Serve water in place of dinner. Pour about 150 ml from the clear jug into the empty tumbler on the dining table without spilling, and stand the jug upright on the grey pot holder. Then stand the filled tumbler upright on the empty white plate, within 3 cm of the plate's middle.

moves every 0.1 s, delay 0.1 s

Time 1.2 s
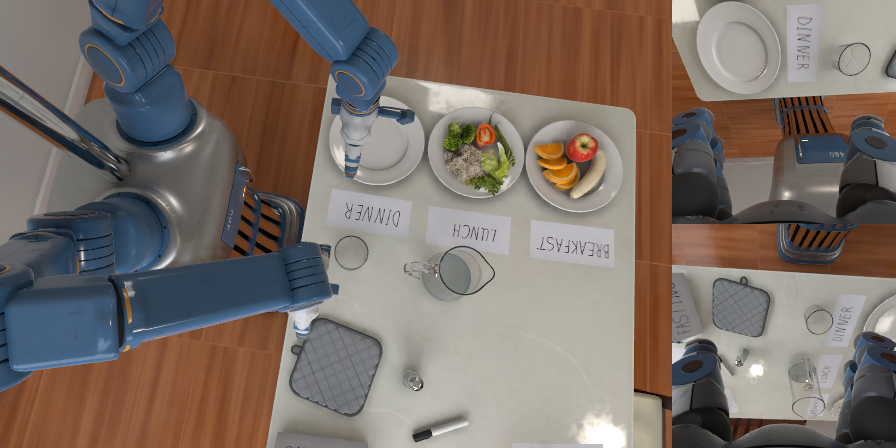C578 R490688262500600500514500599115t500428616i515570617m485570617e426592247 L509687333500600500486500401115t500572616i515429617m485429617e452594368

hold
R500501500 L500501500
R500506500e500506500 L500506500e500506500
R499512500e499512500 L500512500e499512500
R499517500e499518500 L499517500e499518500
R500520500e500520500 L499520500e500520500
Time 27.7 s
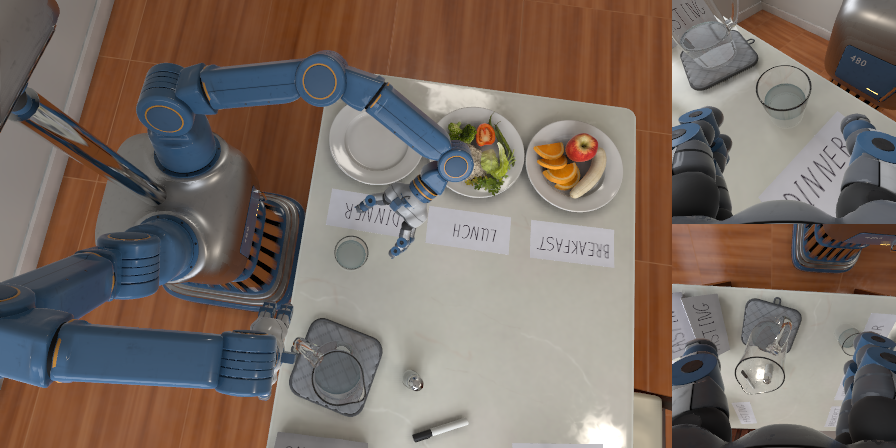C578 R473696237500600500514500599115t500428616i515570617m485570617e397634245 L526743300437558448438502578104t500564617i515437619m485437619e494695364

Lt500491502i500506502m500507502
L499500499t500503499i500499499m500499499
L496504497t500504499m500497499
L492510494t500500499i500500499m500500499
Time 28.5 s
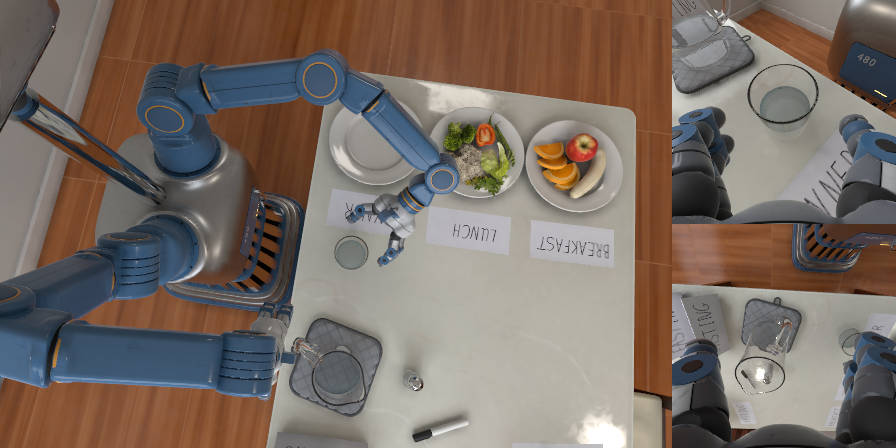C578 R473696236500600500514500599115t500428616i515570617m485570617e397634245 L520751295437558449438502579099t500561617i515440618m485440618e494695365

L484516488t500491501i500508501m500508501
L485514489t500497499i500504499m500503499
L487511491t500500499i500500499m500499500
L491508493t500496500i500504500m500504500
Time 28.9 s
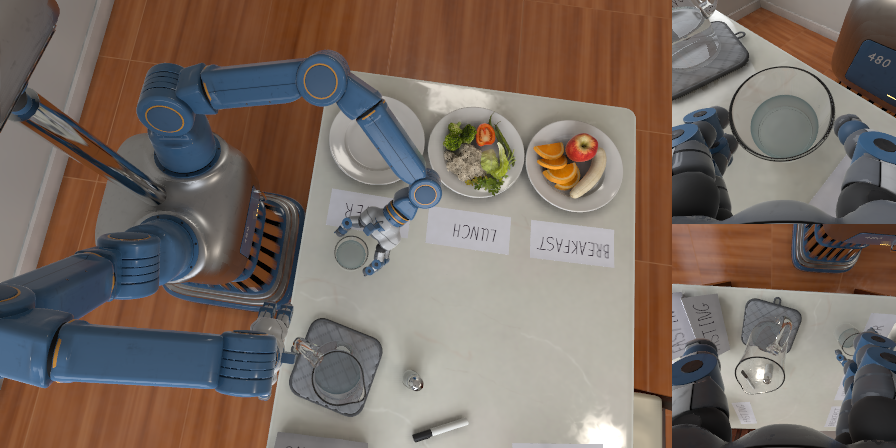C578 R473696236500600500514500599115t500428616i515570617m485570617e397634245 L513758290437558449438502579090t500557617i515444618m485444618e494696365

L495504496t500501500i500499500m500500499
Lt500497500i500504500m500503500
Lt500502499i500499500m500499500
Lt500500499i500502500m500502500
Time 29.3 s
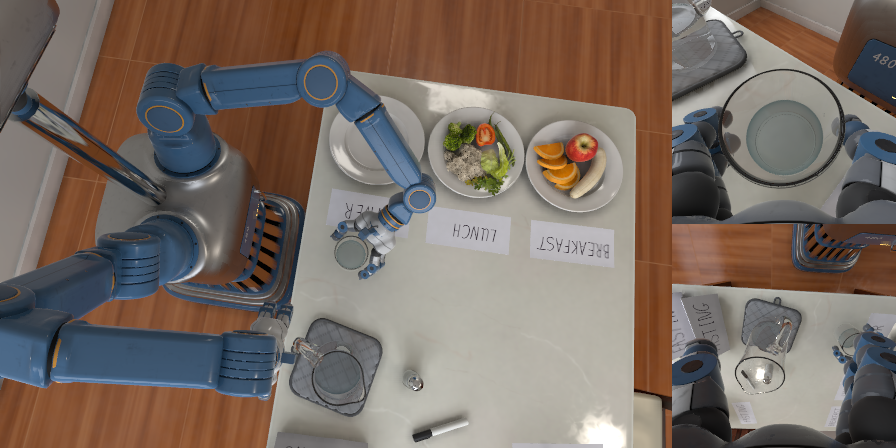C578 R473696236500600500514500599115t500428616i515570617m485570617e397634245 L511760288437558449438502578088t500556617i515445618m485445618e494696365

Lt500495500i500507500m500508500
Lt500489500i500511500m500511500
Lt500489500i500511500m500511500
Lt500489500i500511500m500511500
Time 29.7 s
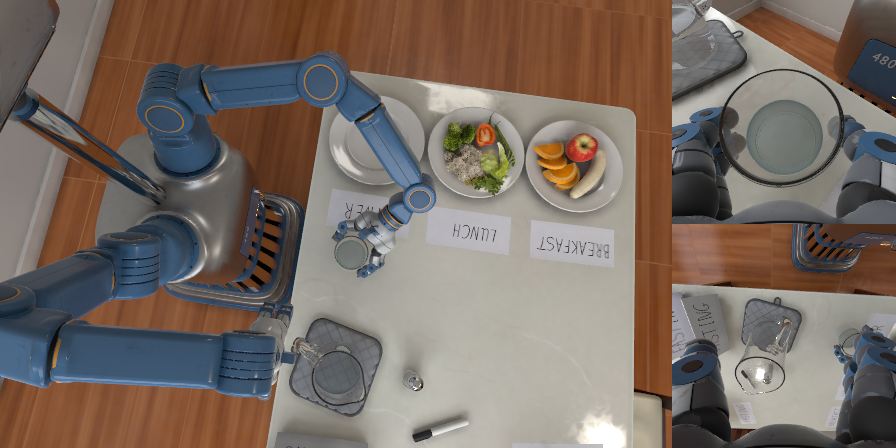C578 R473696236500600500514500599115t500428616i515570617m485570617e397634245 L511759288437558449438502578076t500550616i515452618m485452618e494696365

Lt500498500i500502500m500502500
Lt500488498i500510499m500508499
Lt500478495i500518497m500515497
Lt500475494i500521496m500518496
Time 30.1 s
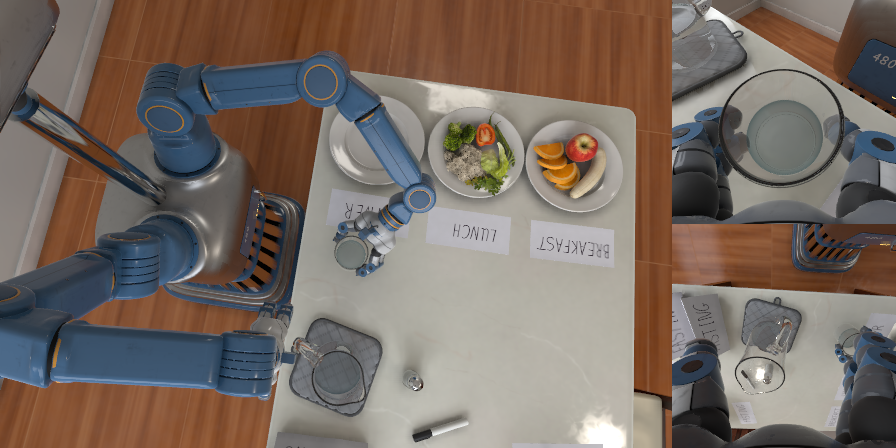C578 R473696236500600500514500599115t500428616i515570617m485570617e397634245 L511759288437558449438502578069t500547616i515454618m485455618e494696365

Lt500474492i500524494m500522495
hold
hold
L500492500e500499503
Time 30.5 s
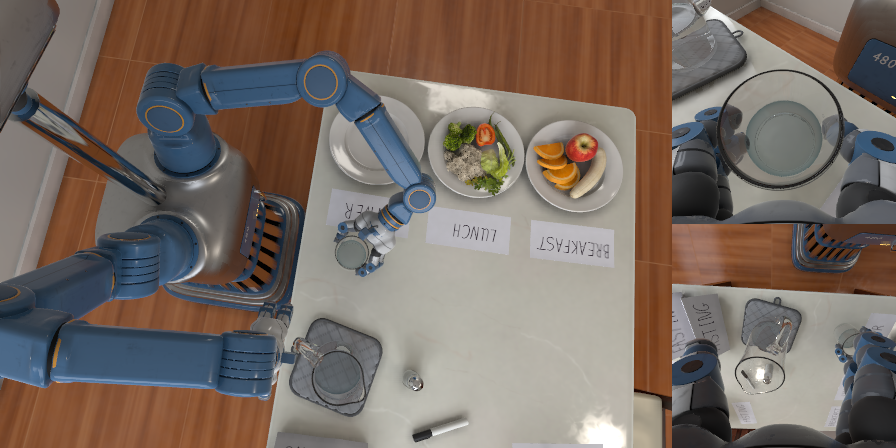C578 R473696236500600500514500599115t500428616i515570617m485570617e397634245 L511760288437558449438502578067t500545616i516455617m485456617e494696365

L500485501
L500476505500499500500
L501470511500497500500
L506474526500492500500
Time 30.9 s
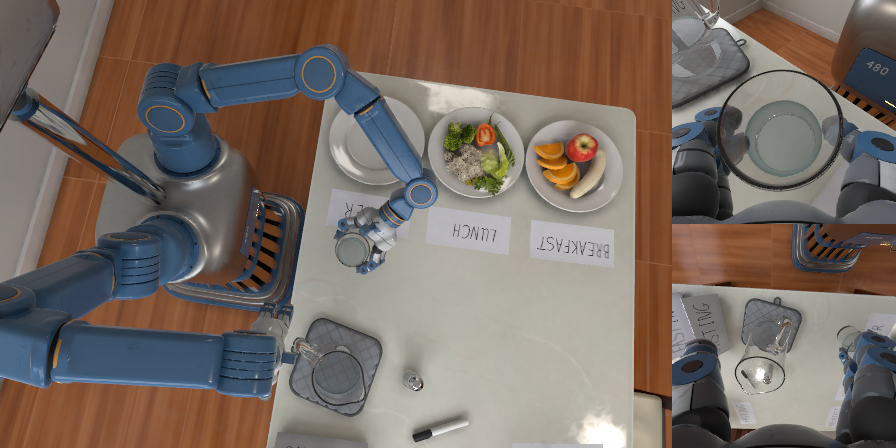C578 R473696236500600500514500599115t500428616i515570617m485570617e397634245 L511752290438558448437502578067t500545616i515454617m485456617e493693367

L509484541500488500500
L511492549499486500500
L511496551499486501500
L511498551500486501500
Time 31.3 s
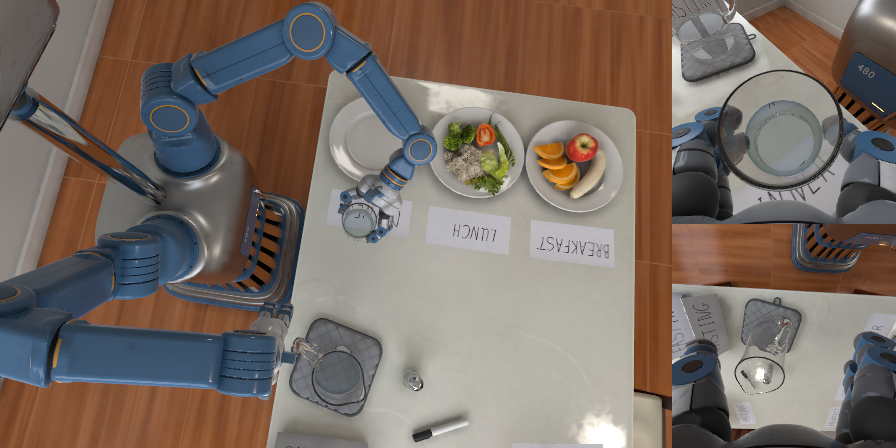C578 R473696237500600500514500599115t500428616i515570617m485570617e397634245 L515746308448558437424503565067t500545616i515454617m485456617e488684383

L511499551500485500500
L511499551500485500500
L512499551499486500500
L512499551499486500500
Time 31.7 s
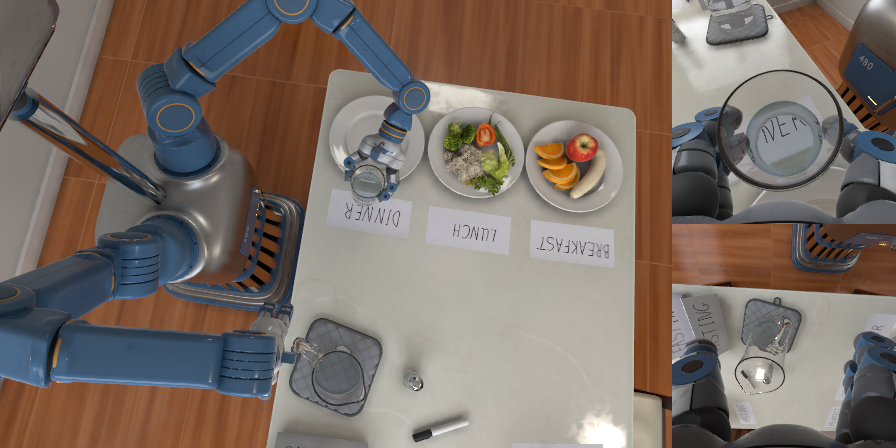C578 R473696237500600500514500599115t500428616i515570617m485570617e397634245 L519746330464558427411503546067t500545616i515454617m485456617e479679399

L511500551500485501500
L511499551500485501500
L511500550500486500500
L510506545500487500500
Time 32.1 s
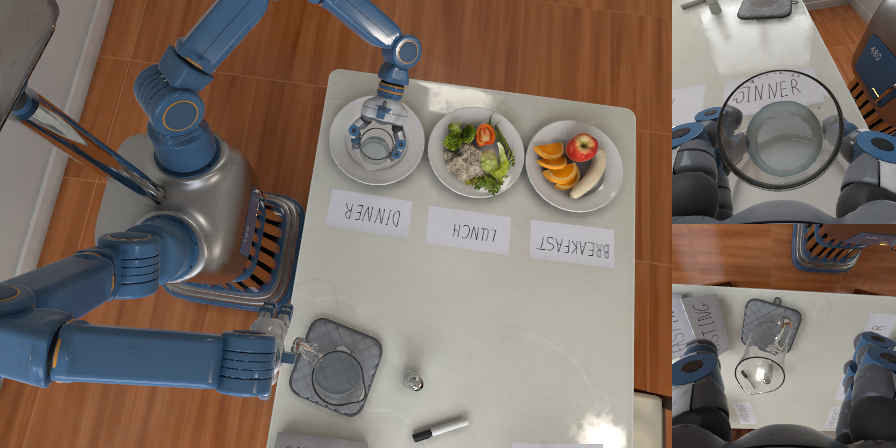C578 R473696237500600500514500599115t500428616i515570617m485570617e397634245 L524746353481557420403502525067t500545616i515454617m485456617e470677410

L508513537500489500500e490510517
L505520521500494500500
L502524507500498500500
L501519500
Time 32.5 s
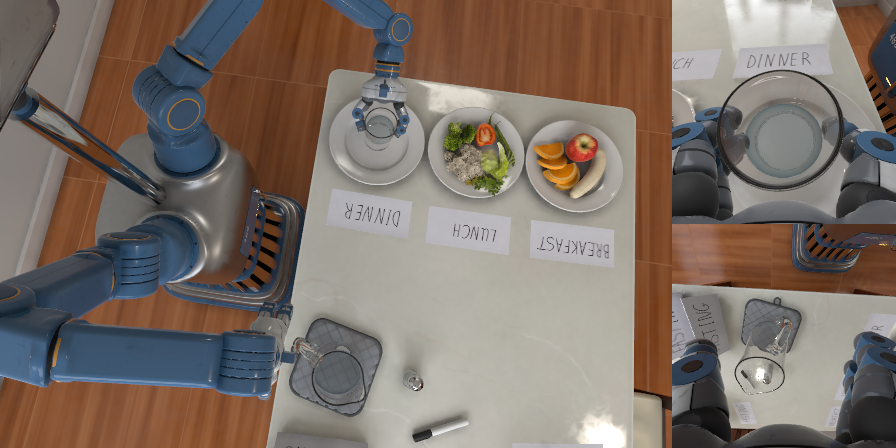C578 R473696237500600500514500599115t500428616i515570617m485570617e397634245 L527754366491557418401502512067t500545616i515454617m485456617e466681417

L500512500
L499504500
hold
hold
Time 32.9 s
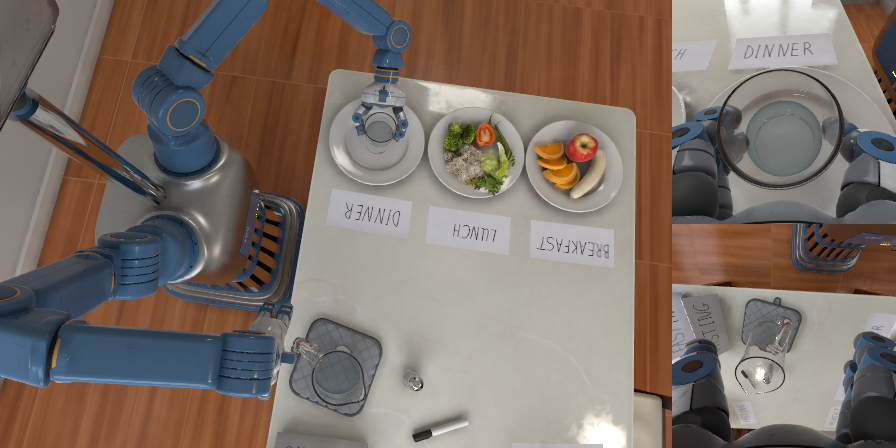C578 R473696236500600500514500599115t500428616i515570617m485570617e397634245 L527758366492557418401502512067t500545616i516455617m485456617e467685417

L500501500t500481496i499518497m500517497
Lt500493499i500507499m500506499
Lt500501500i500499500m500499500
Lt500501500i500499500m500499500
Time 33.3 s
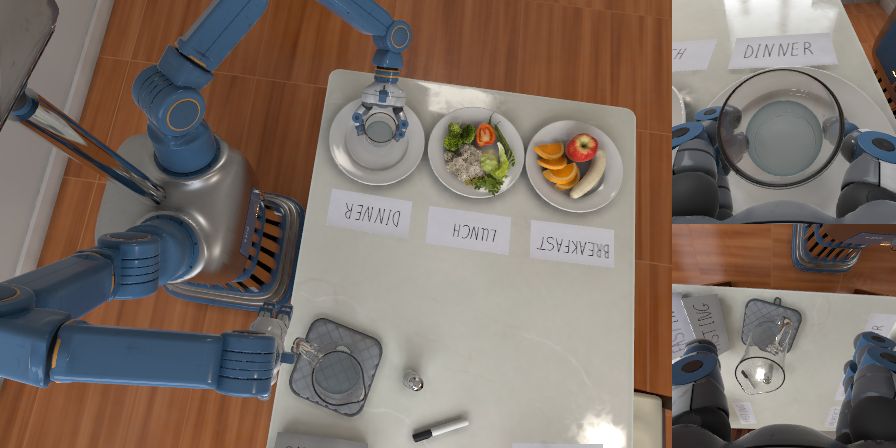C578 R473696236500600500514500599115t500428616i515570617m485570617e397634245 L527758366492557418401502512069t500546615i516454617m485455617e467685417

Lt500501500i500499500m500498500
Lt500502500i500498500m500498500
Lt500506500i499495500m500495500
Lt500509500i499492500m499493500
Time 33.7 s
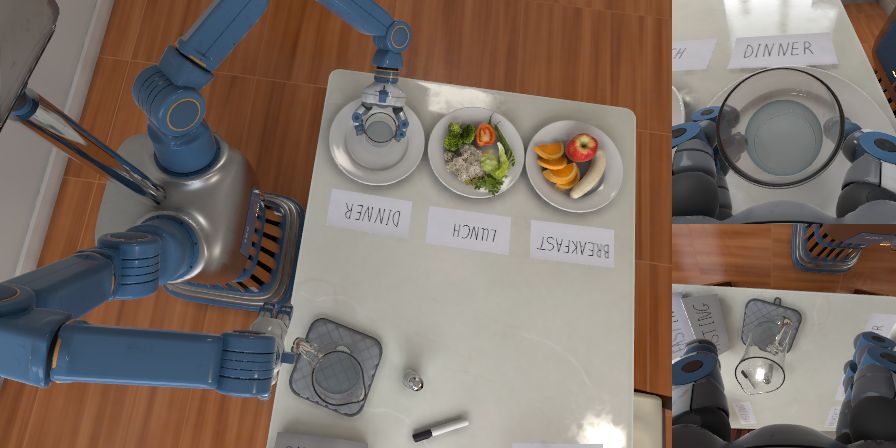C578 R473696236500600500514500599115t500428616i515570617m485570617e397634245 L527759366492557418401502512074t500549615i516452617m485453617e467685417

Lt500506500i499494500
Li499498500
L499499500t500502500i500499500m500497500
L500496504t500506500i500494500m500493500
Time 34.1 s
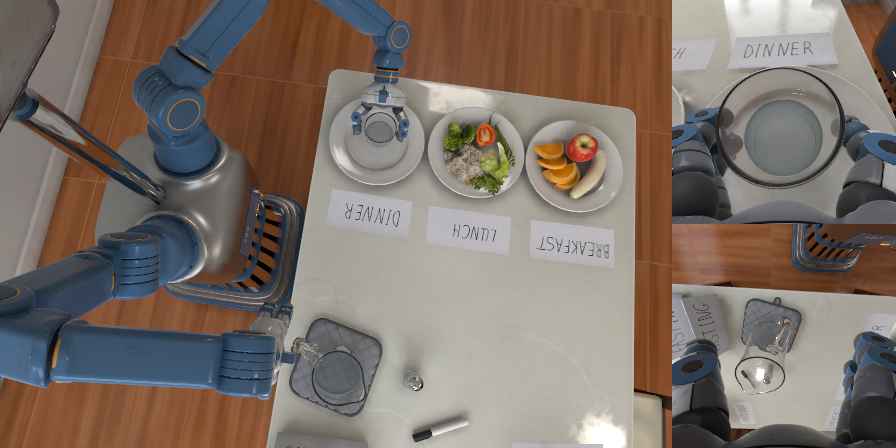C578 R473696237500600500514500599115t500428616i515570617m485570617e397634245 L527759366491557418401502512086t500555616i515446618m485447617e467685417

L501491510t500502500i500498500m500497500
L502486516t500507500i500493500m500493500
L502482521t500503500i500498500m500498500
L502479524t500508500i500493500m500493500
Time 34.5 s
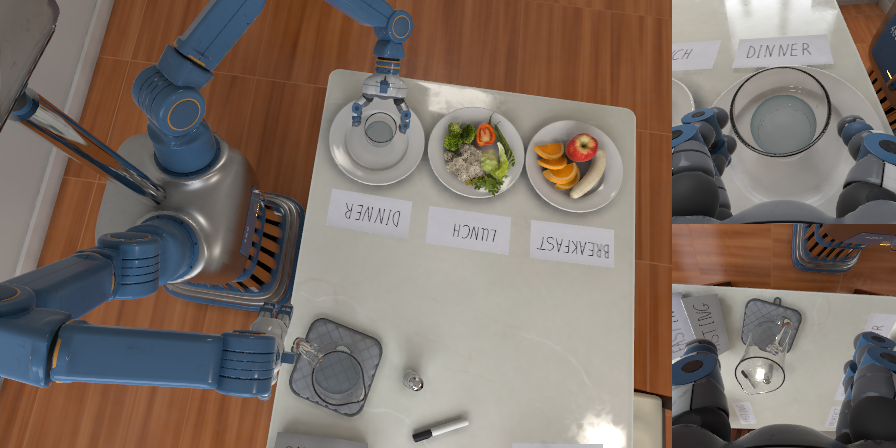C578 R473696237500600500514500599115t500428616i515570617m485570617e397634245 L527754371492557418401502512096t500560616i515441618m485441618e466684418

L503476524t500503500i500497500m500497500
L502470521t500507500i500493499m500493499
L502465517t500503500i500497499m500497499
L501466512t500504501i500493500m500493500
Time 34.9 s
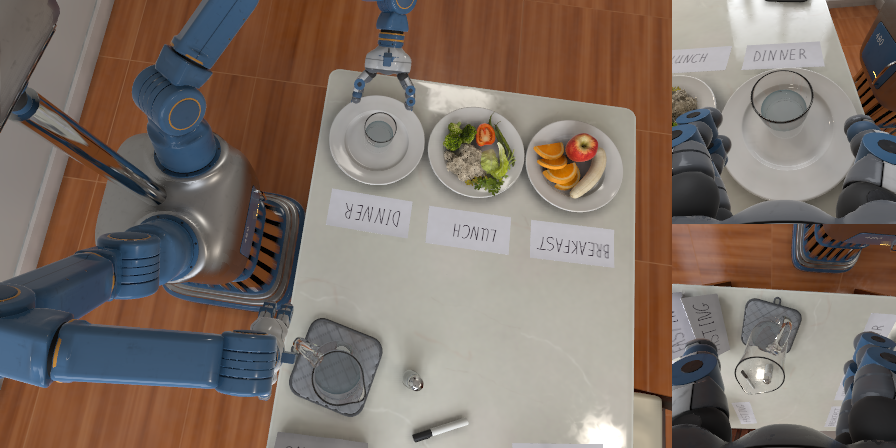C578 R473696237500600500514500599115t500428616i515570617m485570617e397634245 L528742381492557418401502512108t500567616i515436618m485436617e463680418

L500470508t500502500i500497500m500497500
L500477505t500504500i500496500m500496500
L500485502
L500493501
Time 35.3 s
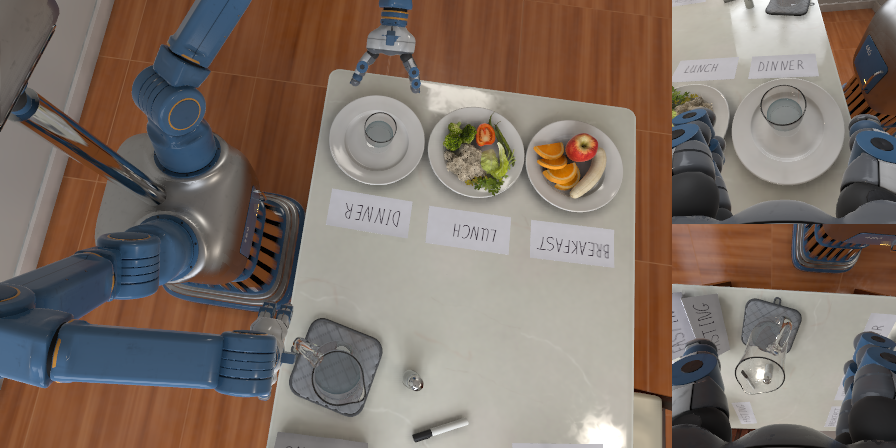C578 R473696236500600500514500599115t500428616i515570617m485570617e397634245 L528730385492557418401502512115t500571616i515430617m485430617e461675417

hold
hold
hold
hold
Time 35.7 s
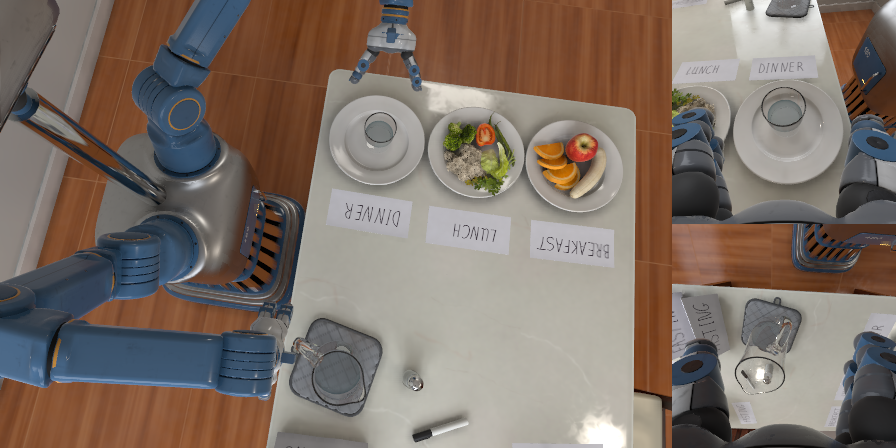C578 R473696237500600500514500599115t500428616i515570617m485570617e397634245 L528729385492557418401502512115t500572616i515429617m485429617e461674417

hold
L500501500
hold
hold
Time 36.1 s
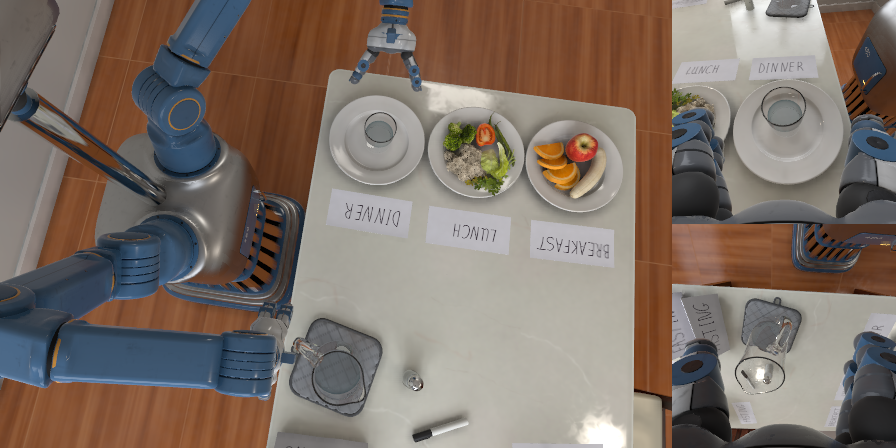C578 R473696236500600500514500599115t500428616i515570617m485570617e397634245 L529730385491557418401502512115t500572616i515429617m485429617e461674417

hold
hold
hold
hold
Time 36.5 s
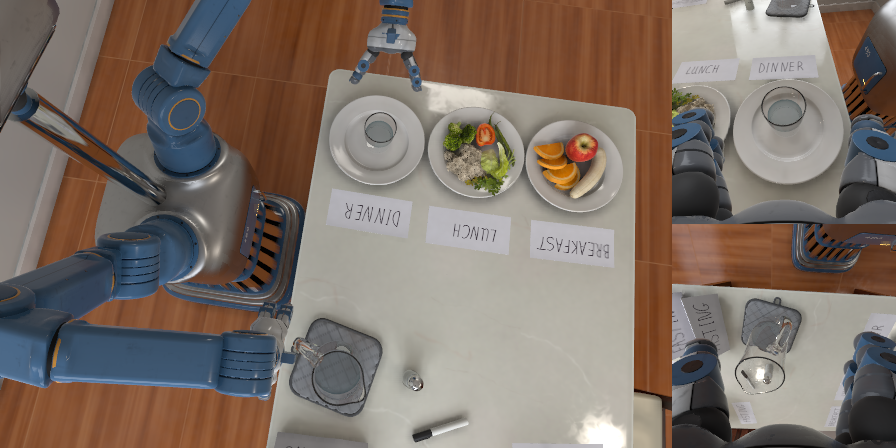C578 R473696237500600500514500599115t500428616i515570617m485570617e397634245 L529730385492557418401502512115t500572616i515429617m485429617e461674417

hold
hold
hold
hold
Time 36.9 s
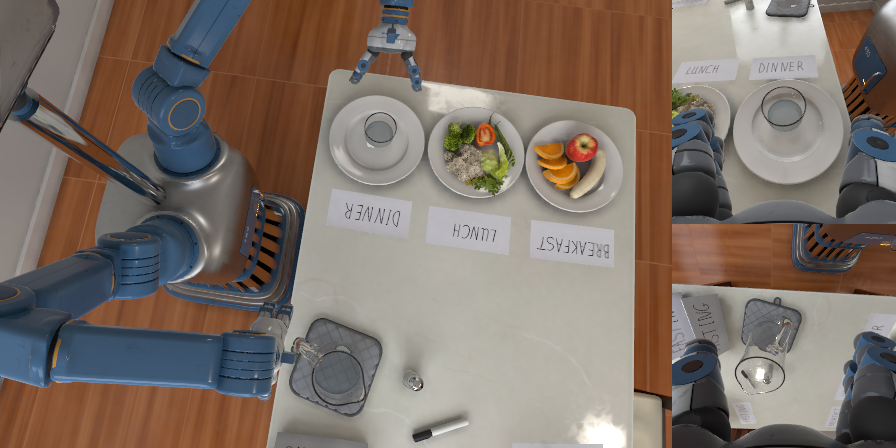C578 R473696237500600500514500599115t500428616i515570617m485570617e397634245 L529730385492557418401502512115t500572616i515429617m485429617e461674417

hold
hold
hold
hold
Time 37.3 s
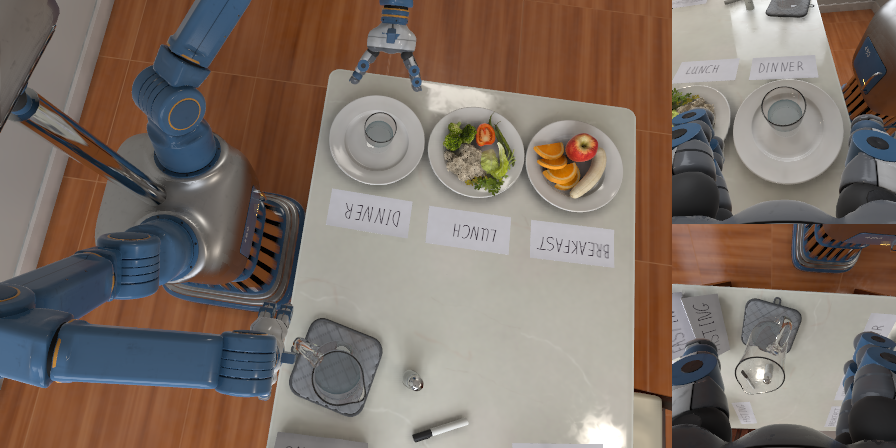C578 R473696237500600500514500599115t500428616i515570617m485570617e397634245 L529730385492557418401502512115t500572616i515429617m485429617e461674417

hold
hold
hold
hold
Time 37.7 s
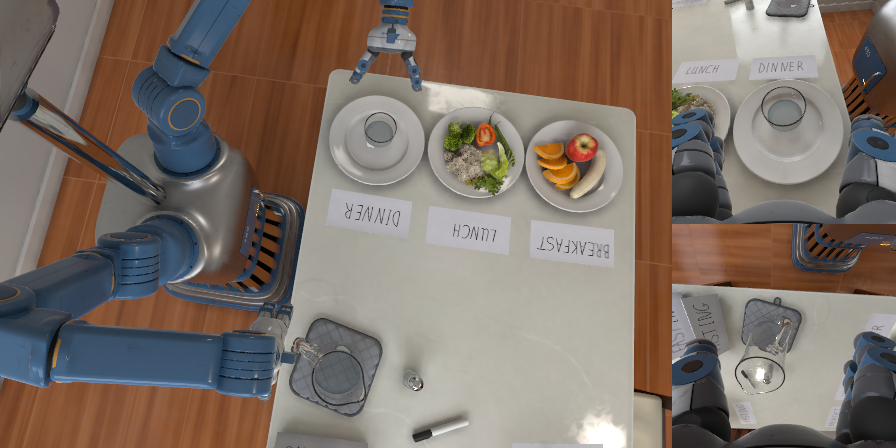C578 R473696237500600500514500599115t500428616i515570617m485570617e397634245 L529730385492557418401502512115t500572616i515429617m485429617e461674417

done
